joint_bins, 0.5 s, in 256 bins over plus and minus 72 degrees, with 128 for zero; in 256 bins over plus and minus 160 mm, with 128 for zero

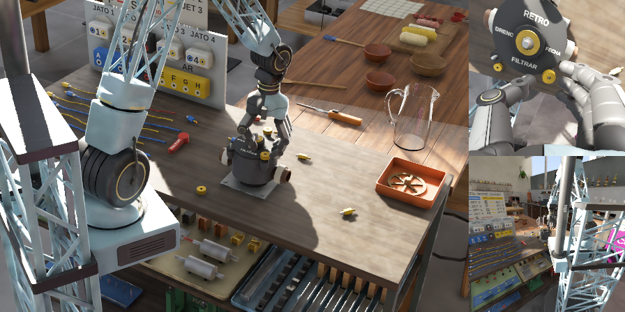R joints -24 21 -9 123 5 37 53, 564 146 990, 0 -1 -100, 75 -66 0, 39, tips 0 -32 176, 30 30 178, 0 30 178, -30 30 178. Torso joints 519. Base. Camera -321 -1158 2010, 43 71 -56, 87 -50 4

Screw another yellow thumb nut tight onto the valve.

146 128 148 128 116 128 51 65 128 128 128 128 128 128 128 128 128 128 128 128 128 128 128 128
